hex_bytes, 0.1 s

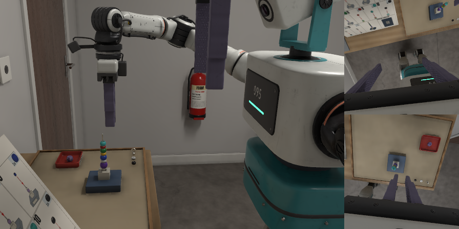R -160 267 804, -1 100 0, -12 0 99, 23. L 58 83 505, 0 100 0, -5 0 100, 128. Base. Camera 453, 1 29 96, 100 -2 0

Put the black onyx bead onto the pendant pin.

77A8C1894800800800D1F800800800800800800000800800800
